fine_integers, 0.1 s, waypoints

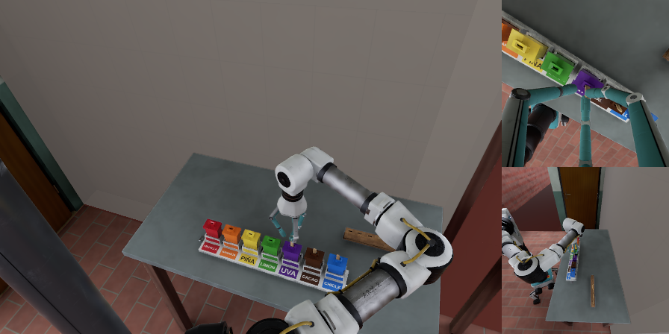R 469 -297 161, 0 3 -100, -40 -92 -3, 9, tips 0 -21 200, 5 3 199, -5 3 199. Base. Camera -189 -214 1131, 71 2 -70, -6 -99 -8
46884,-29718,16134,-30490,6284,54,934,0,-2147,19958,494,334,19884,-487,311,19853,0,0,0

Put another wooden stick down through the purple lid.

46871,-29712,14466,-30489,6283,43,1203,0,-2189,19886,-777,213,19451,790,293,19428,-60,-13,-1
